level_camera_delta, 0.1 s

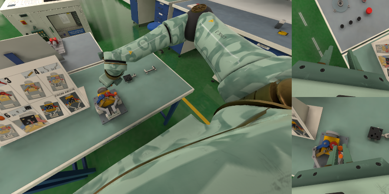R -191 397 353, -41 87 28, 56 0 83, 15. L -622 297 -197, -45 89 6, 11 -1 99, 44. Base. Camera 527, 0 83 55, 100 0 0

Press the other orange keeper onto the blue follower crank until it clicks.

R460502458501492503485 L500500500 B500500500
